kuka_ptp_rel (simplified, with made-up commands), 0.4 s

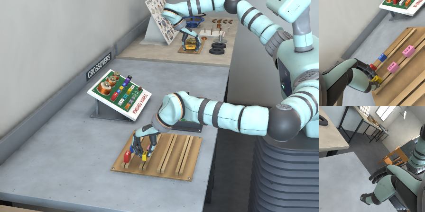R joints 132 76 -135 68 -115 152 -63, 471 -468 995, 0 0 -100, -100 0 0, 39, tips 12 13 105, 18 65 105, 3 65 105. L joints 75 82 -59 92 96 -62 40, 627 354 898, 1 0 -100, -99 17 -1, 7, tips 13 -29 104, 20 -50 105, 5 -49 105. Torso joints 157. Base. Camera 540 1414 1538, 4 -91 -41, -100 -5 1

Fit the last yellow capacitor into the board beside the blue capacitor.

R: PTP_REL {A1 -0.07, A2 -0.08, A3 -0.01, A4 -0.11, A5 0.03, A6 0.01, A7 -0.06}
L: PTP_REL {A1 6.06, A2 -1.37, A3 -0.55, A4 9.96, A5 -2.16, A6 -9.11, A7 16.18}
L: GRIP(0.0)
